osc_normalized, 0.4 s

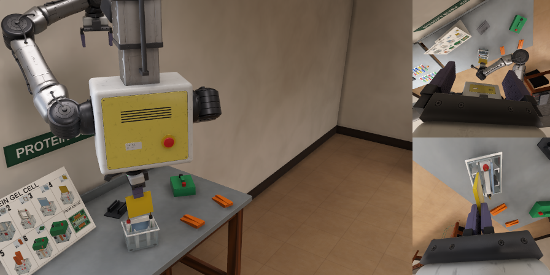R 144 6 247, 4 -9 -100, 100 4 4, 5. L 460 81 781, 1 0 -100, 0 -100 0, 94. Base. Camera -1279 226 1069, 87 -31 -38, -33 -94 1

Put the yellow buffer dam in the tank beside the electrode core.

[0.006, 0.001, -0.176, -0.005, 0.014, -0.011, 0.89, 0.000, 0.000, 0.000, 0.000, 0.000, 0.000, -1.00, 0.000, 0.000, 0.000]
